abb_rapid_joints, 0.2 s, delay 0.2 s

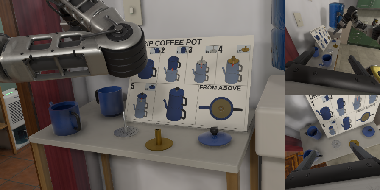R joints 72 80 -40 133 -101 102 64, 383 -341 280, 53 -15 -84, -30 -95 -3, 110. L joints 43 33 -13 117 -74 76 -36, 394 66 331, 6 -97 -24, -99 -1 -17, 110. Torso joints 417. Camera -447 -728 418, 91 30 -30, 28 -95 -11
T_ROB_R: MoveAbsJ [71.8,80.4,-39.7,133.1,-100.8,101.6,63.9], vmax, fine, tool0;
T_ROB_R: g_MoveTo 110.0;
T_ROB_L: MoveAbsJ [43.0,33.0,-13.1,117.3,-73.9,76.1,-35.8], vmax, fine, tool0;
T_ROB_L: g_MoveTo 110.0;
Set_torso [417.0];

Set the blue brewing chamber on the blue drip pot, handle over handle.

T_ROB_R: MoveAbsJ [73.4,72.4,-42.6,132.0,-106.9,107.7,68.1], vmax, fine, tool0;
